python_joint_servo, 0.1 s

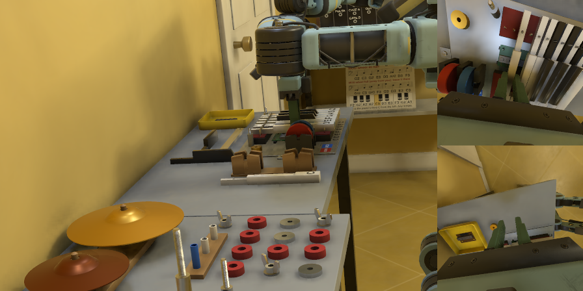R joints 139 55 -98 115 -80 91 -31, 470 -256 105, 1 0 -100, -100 -1 -1, 23. L joints 126 19 -94 108 -88 86 -90, 438 25 39, 1 0 -100, 1 -100 0, 13. Torso joints 319. Base. Camera 146 1732 468, 27 -93 -26, -96 -25 -11
right.servo_j([2.421, 0.954, -1.707, 2.009, -1.398, 1.582, -0.534])
right.gripper.move(0.023)
left.servo_j([2.202, 0.330, -1.634, 1.890, -1.541, 1.509, -1.578])
left.gripper.move(0.013)
torso.move(0.319)
base.move(0.000, 0.000, 0.000)

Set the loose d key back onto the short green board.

left.gripper.move(0.023)
